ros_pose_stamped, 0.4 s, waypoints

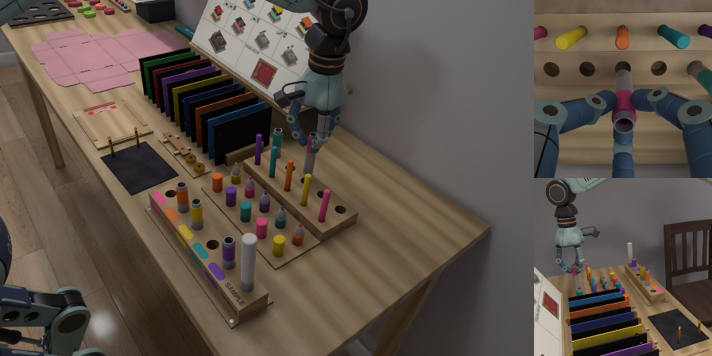R 592 -187 123, -1 0 -100, 45 89 0, 15, tips 0 -15 146, 14 8 146, -14 8 146. Base. Camera 149 -650 559, 45 62 -64, 83 -55 6
pose: {position: {x: 0.5922, y: -0.1869, z: 0.1228}, orientation: {x: -0.233, y: -0.973, z: 0.001, w: 0.003}}
gripper: {position: 0.0152}
thumb: {thumb_x: 0.0000, thumb_y: -0.0146, thumb_z: 0.1462}
index: {index_x: 0.0139, index_y: 0.0079, index_z: 0.1462}
middle: {middle_x: -0.0139, middle_y: 0.0082, middle_z: 0.1456}
base: {forward: 0.0000, left: 0.0000, turn_left: 0.000}

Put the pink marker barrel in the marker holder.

pose: {position: {x: 0.5521, y: -0.1730, z: 0.1907}, orientation: {x: -0.233, y: -0.973, z: 0.001, w: 0.004}}
gripper: {position: 0.0001}
thumb: {thumb_x: 0.0000, thumb_y: -0.0082, thumb_z: 0.1434}
index: {index_x: 0.0037, index_y: 0.0030, index_z: 0.1412}
middle: {middle_x: -0.0068, middle_y: 0.0037, middle_z: 0.1417}
